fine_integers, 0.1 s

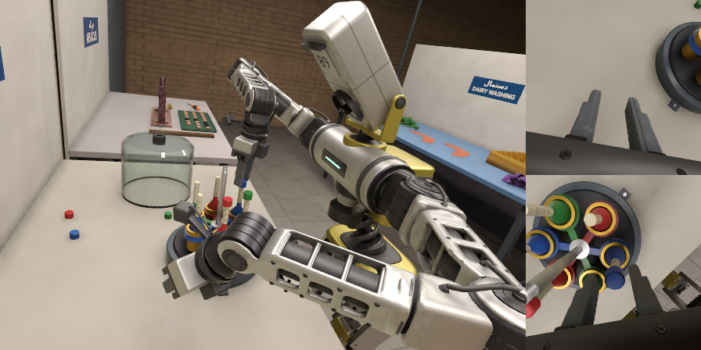R 300 -110 223, 7 -5 -100, -61 -79 0, 36. L 475 202 171, 32 -56 -77, -87 -50 0, 30. Base. Camera 525 645 571, -32 -86 -39, -95 28 16
29965,-10984,22275,29428,-10112,1276,3568,47455,20160,17140,23071,-13386,8406,2983,0,0,0

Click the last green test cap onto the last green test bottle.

30634,-11395,23944,29489,-9923,1428,3568,47445,20163,17130,23051,-13385,8408,2983,-2,3,1
